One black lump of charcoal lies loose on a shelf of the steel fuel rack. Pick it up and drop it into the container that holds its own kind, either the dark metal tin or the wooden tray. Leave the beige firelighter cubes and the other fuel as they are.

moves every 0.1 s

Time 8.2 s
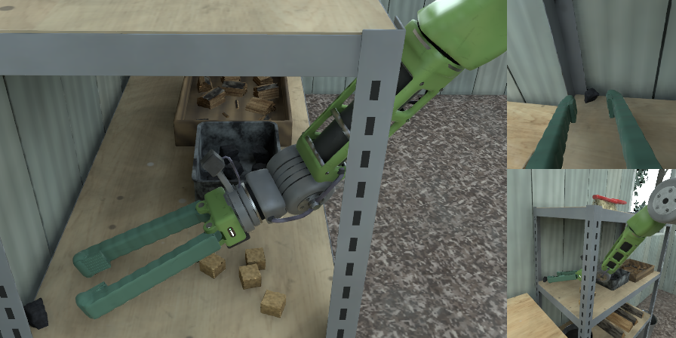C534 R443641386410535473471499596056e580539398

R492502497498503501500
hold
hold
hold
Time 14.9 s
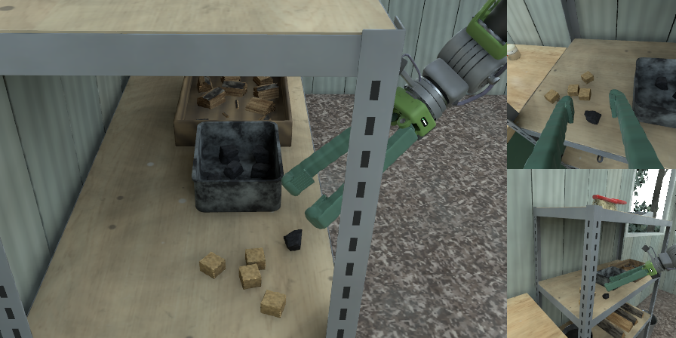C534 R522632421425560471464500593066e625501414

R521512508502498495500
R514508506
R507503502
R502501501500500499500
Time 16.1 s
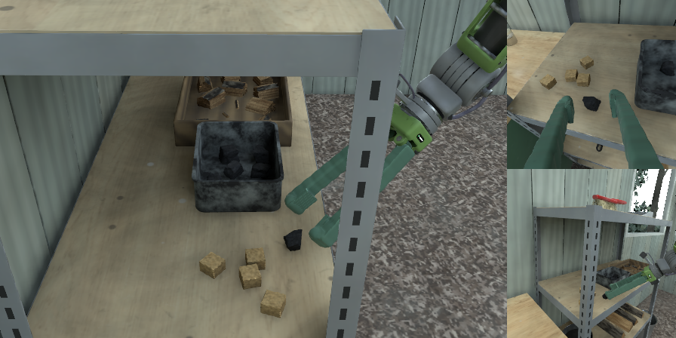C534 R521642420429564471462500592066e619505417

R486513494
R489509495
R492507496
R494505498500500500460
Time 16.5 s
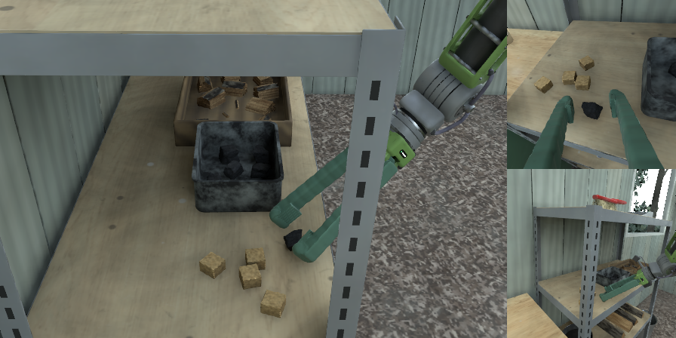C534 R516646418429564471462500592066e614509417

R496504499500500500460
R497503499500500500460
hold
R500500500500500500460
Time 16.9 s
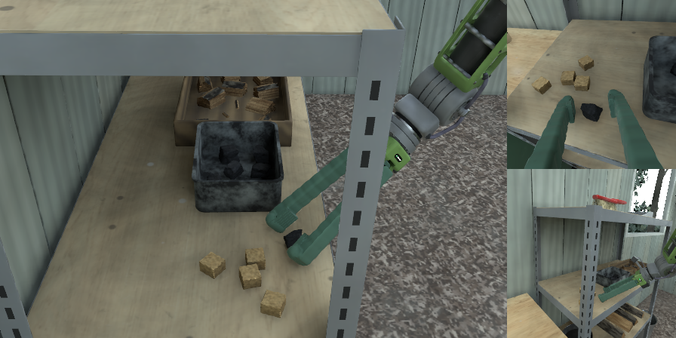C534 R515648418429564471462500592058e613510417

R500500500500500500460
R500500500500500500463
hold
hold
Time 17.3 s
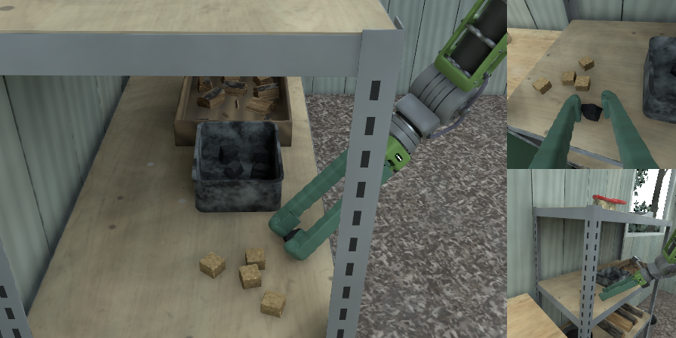C534 R515647418429564471462500592037e613510417

hold
hold
hold
R497498500
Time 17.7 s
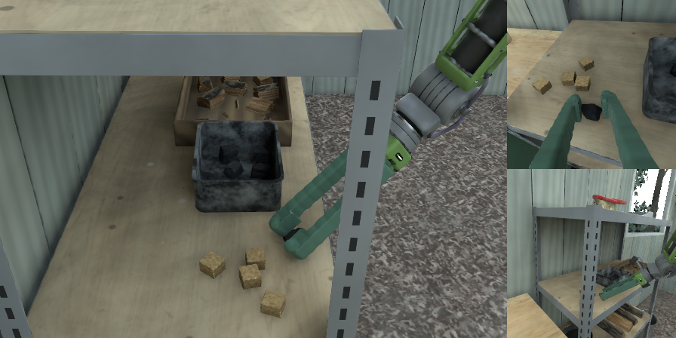C534 R515647418429564471462500592035e613510417

R495492502500500501500
R493485504499499502500
R492478505499499502500
R491471509499499502500
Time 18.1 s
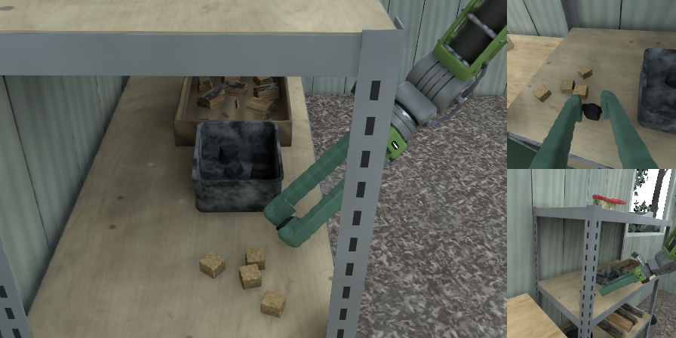C534 R512641419428562470461500592034e615508416

R489467511500499503500
R489468515500499503500
R488470519499500503500
R487475524
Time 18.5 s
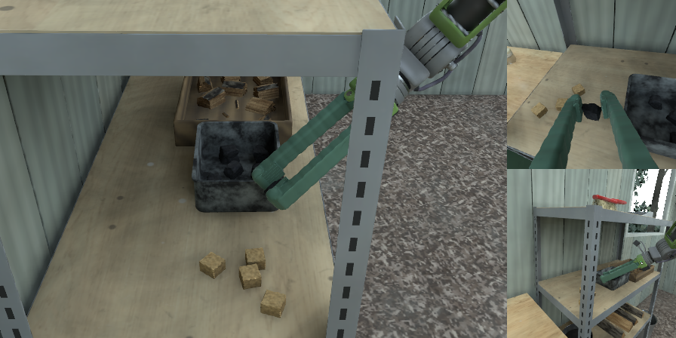C534 R507627426426560469460499592034e620504416

R487481529500500502500
R487489533
R488496534500501500500
R488504535501502499500
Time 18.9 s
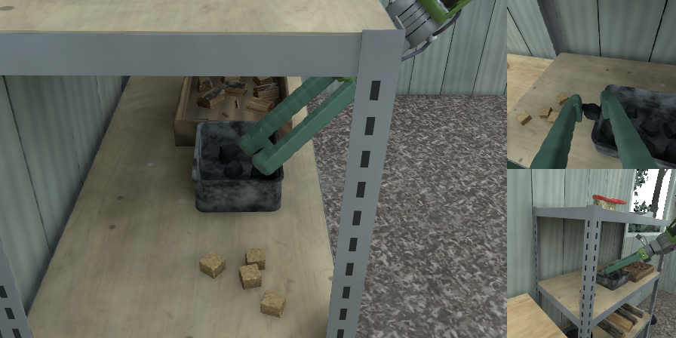C534 R501621440426559468460499592034e619508422

R489511533501502498500
R490519529501502498500
R491525523501502498500
R493524515501502498500
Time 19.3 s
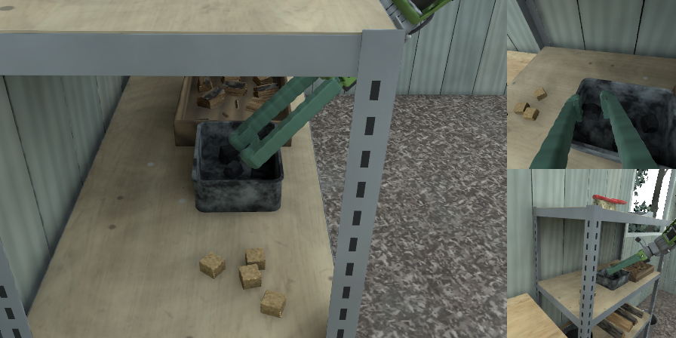C534 R497629453427562470461500592034e613516430

R495519509501501498500
R497514505
R498510503500500499500
R499505501
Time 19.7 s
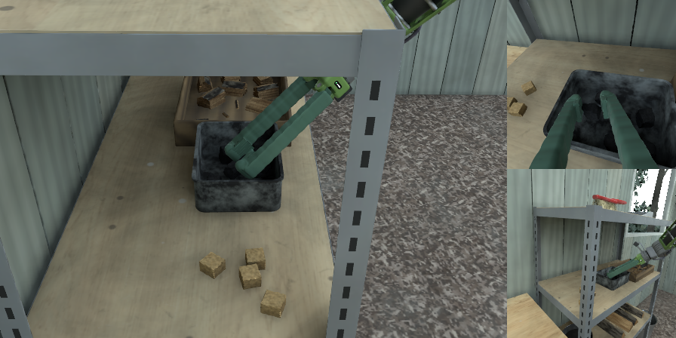C534 R495636456429564470462500592034e610521432

hold
R500500500501501500500
hold
R500500500500500499500
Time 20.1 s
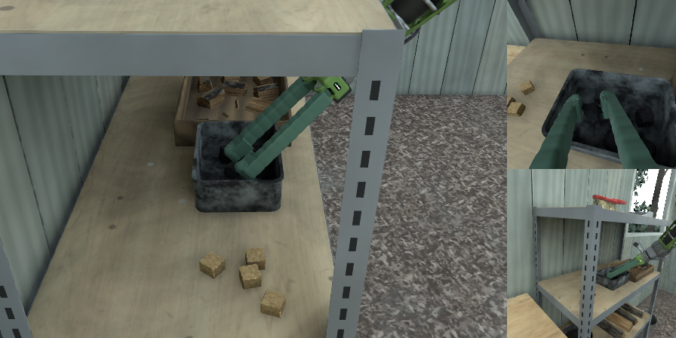C534 R495636456429564472463499593034e610521432

hold
hold
R500500499500500500517
hold
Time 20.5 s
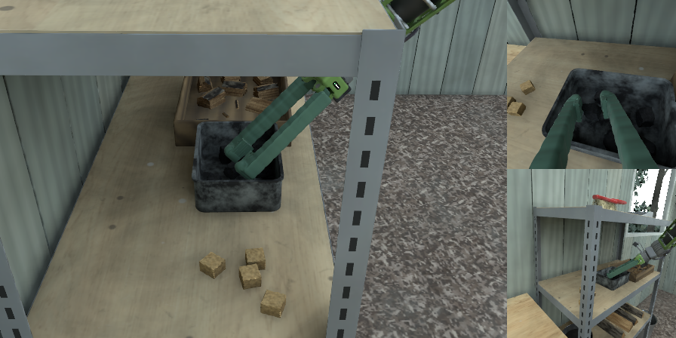C534 R495636456429565471462500593034e610521432

hold
hold
hold
hold
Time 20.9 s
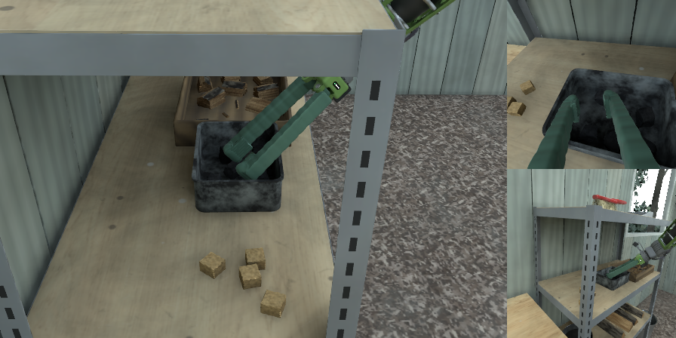C534 R495636456429565471462500593049e610521432

hold
hold
R501499501
R503492503499500501500
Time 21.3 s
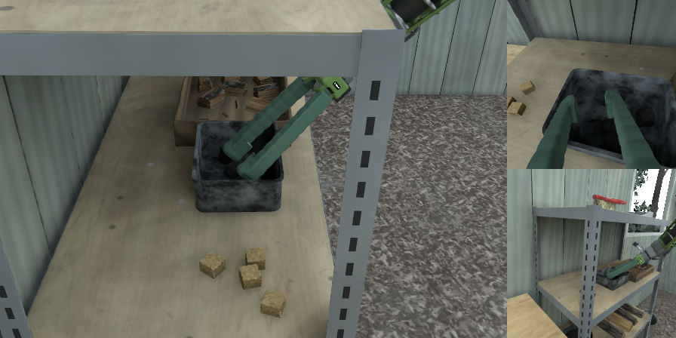C534 R495636456429565471462500593051e610521432

R507484505499500502529
R513477508499501502500
R518474510498501502500
R527476513498500501500
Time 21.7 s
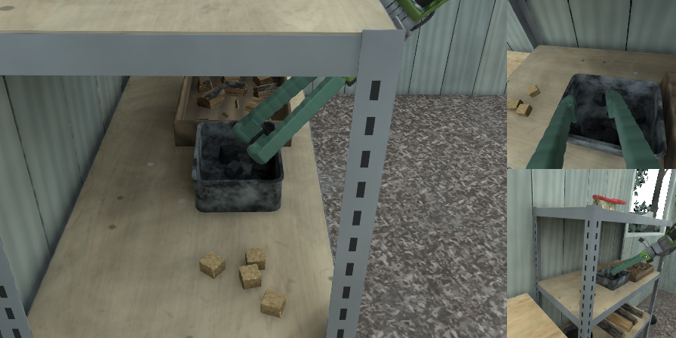C534 R501627459427562471464501593057e616516432

R534481514
R537482514
R537483513500499499500
R534482512501499498500
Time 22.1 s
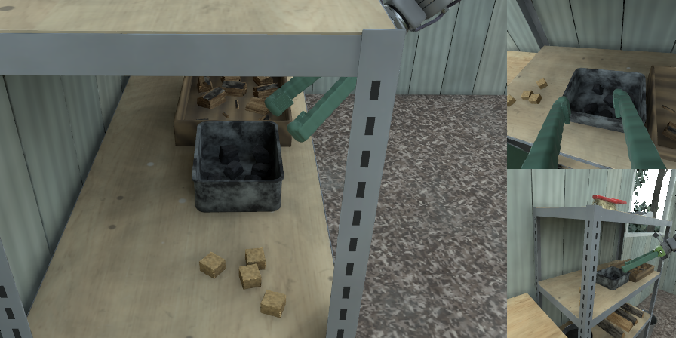C534 R517618465427561471464501593080e627509432

R529482510502498497500
R522485507
R515489506501499498500
R508495503
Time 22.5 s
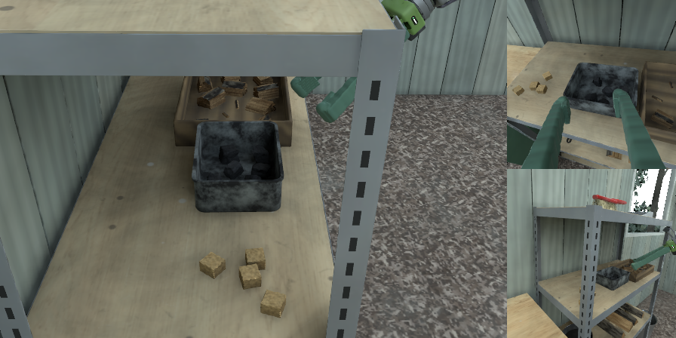C534 R526612469429564471462500593080e634504429

hold
hold
hold
hold
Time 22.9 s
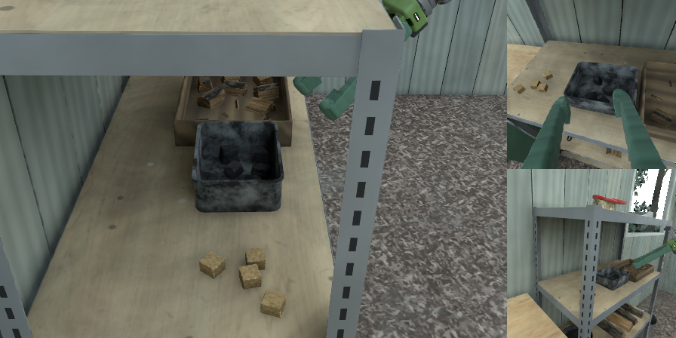C534 R528611469429564471462500592080e634504429

hold
hold
hold
hold
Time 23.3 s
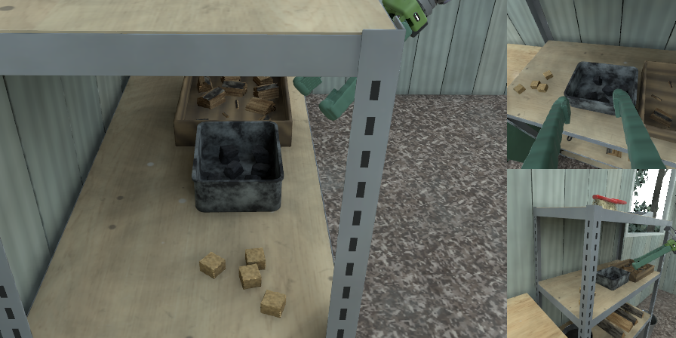C534 R528611469429564471462500592080e634504429

hold
hold
hold
hold
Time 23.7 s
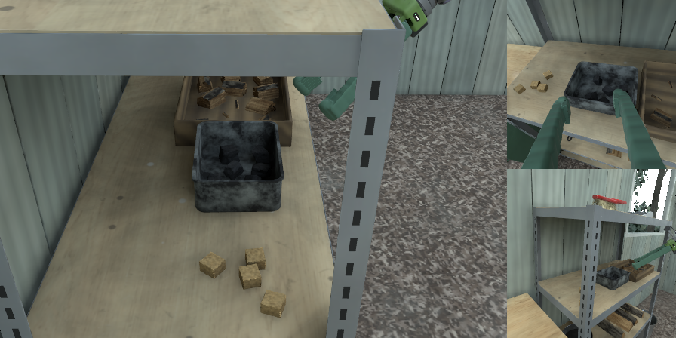C534 R528611469429564471462500592080e634504429

done
